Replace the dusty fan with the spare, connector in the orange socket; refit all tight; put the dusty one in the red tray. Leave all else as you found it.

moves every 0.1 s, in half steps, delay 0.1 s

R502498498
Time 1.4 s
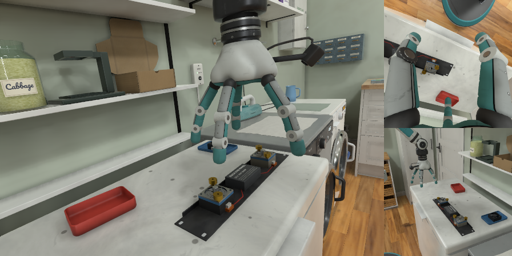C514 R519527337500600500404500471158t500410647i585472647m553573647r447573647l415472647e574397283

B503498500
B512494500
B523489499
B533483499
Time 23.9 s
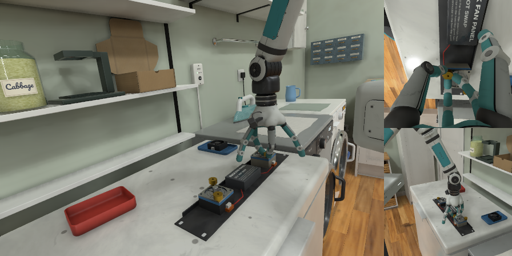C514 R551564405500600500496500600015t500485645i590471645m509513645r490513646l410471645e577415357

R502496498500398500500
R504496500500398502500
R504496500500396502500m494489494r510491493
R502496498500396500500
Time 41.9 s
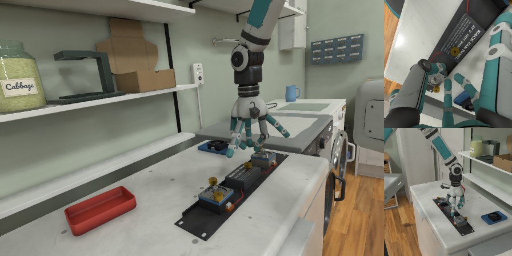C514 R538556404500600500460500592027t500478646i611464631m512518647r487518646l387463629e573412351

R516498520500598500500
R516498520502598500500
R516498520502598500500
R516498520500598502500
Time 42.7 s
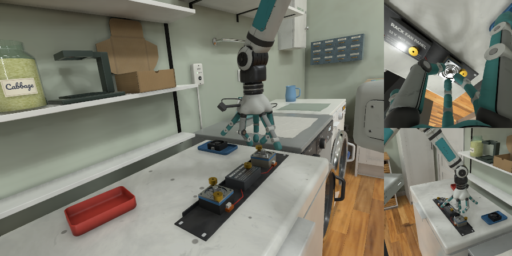C514 R544556414500600500590500545027t500478646i611464630m512518647r487518646l387463629e576415356

R516498522500596500500
R516498520500596500500
R516498520500598500500
R516498520500598500500
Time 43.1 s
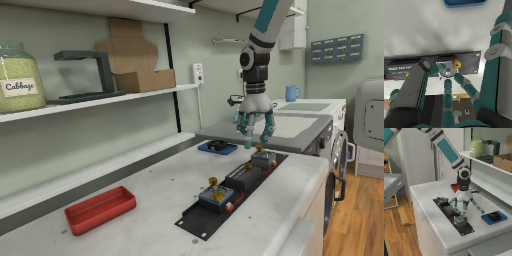C514 R547556419500600500596500472027t500478646i611464630m512518647r487518646l387463629e578416359

R514502517500580500500
R509506513500554500500
R507506507502528500500
R504502502502510500500
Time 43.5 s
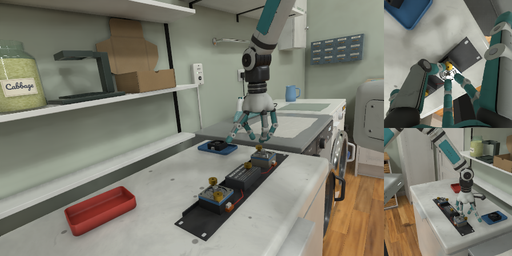C514 R550556423499600500563500422027t500478646i611464630m512518647r487518646l387463629e579418361

hold
R502498498
hold
R502504498
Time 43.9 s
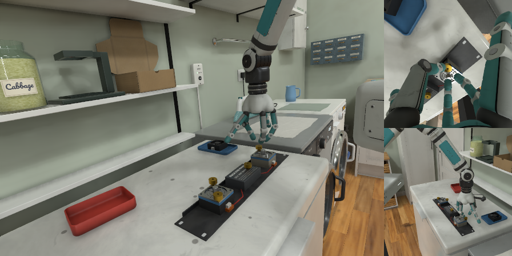C514 R550557423500600500559501419027t500478646i611464630m512518647r487518646l387463629e579418361

R502510498
R502518498
R502524500i501500499m500499500
R502524500t500503500m498496500r502497500
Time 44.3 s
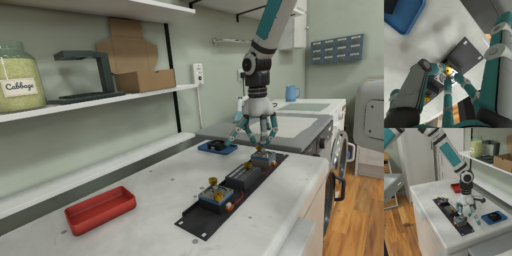C514 R550560423500600500559500420027t500478646i611464630m512518647r487518646l387463629e578419362

R502518498t500504500m497496500r503496500
R502508498500500500500t500504500i502499498m497496499
Rt500504501m498497500r502497501
Rt500503498m498497498r501499499l501501501
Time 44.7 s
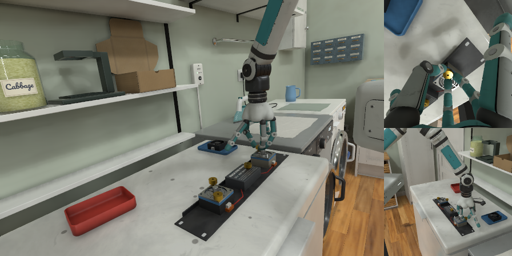C514 R550564423500600500559500420019t500482647i611464631m510514647r490514646l387463629e577422364

R502502500t500509494i498501501m495493495r504494496l505502505
R502502500500498500500t500513491i495502505m492490492r507491493l506502505
R502500500500468500500t500513492i493503506m492490493r507491493l506502505
R502500500500426500500i494502505l506502505
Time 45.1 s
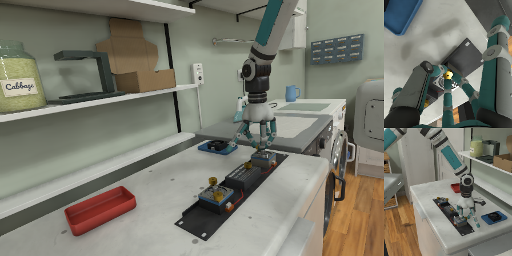C514 R550564423500600500563500422016t500484645i607465634m509513646r490513645l392465634e577422365

R502498498500402500500i495501504l506502505
R502498498500396500500i495501504l506502504
R502498498500396502500i497501502l506502504
R502498498500396502500l505502503
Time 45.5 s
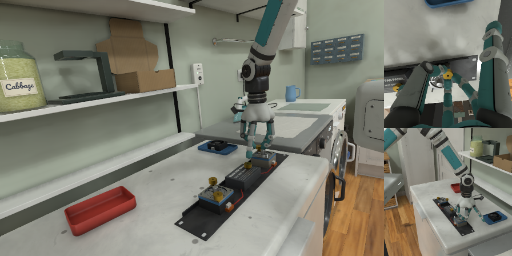C514 R550564423500600500599500484016t500484645i601467639m509513646r490513645l399467639e577422365

R502498498500398500500l506502504
R502498498500398500500
R502498498500396500500i502499498l505501503
R502498498500396502500
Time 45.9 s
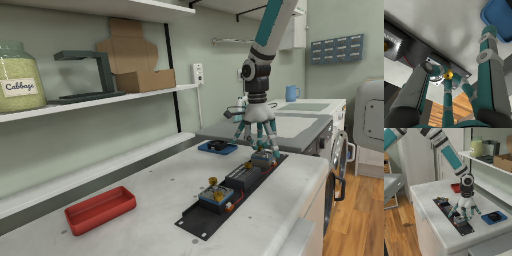C514 R550564423500600500581500559016t500484645i597469642m509513646r490513645l405469643e577422365

R502498498500396502500l501500500
R502498498500396500500
R502498498500398500500r508490493l501501500
R502498498500398500500l502501501
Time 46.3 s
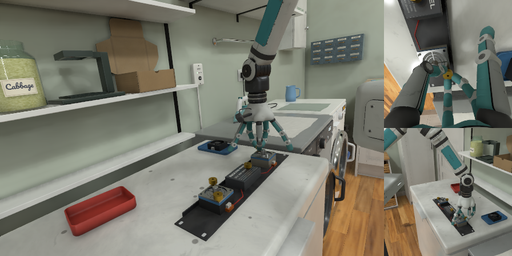C514 R550564423500600500504500600016t500484645i595469643m509513646r490513645l408470644e577422364

R504498498500396500500
R504498498500396500500l503501501
R502498498500396500500
R502498498500396500500
